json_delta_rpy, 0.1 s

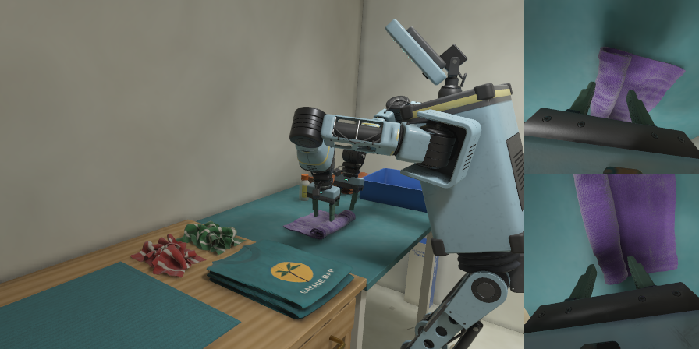R 440 -63 877, 4 19 -98, 100 -1 4, 56. L 439 103 877, 4 -20 -98, 100 1 4, 56. Base. Camera -267 1374 1381, 60 -76 -24, -78 -62 2

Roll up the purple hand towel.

{"right": {"position": {"x": -4.7, "y": 0.3, "z": -2.3}, "rotation": {"roll": -0.3, "pitch": -3.8, "yaw": 0.0}}, "left": {"position": {"x": -4.8, "y": -0.1, "z": -2.0}, "rotation": {"roll": 0.0, "pitch": -3.9, "yaw": 0.0}}}
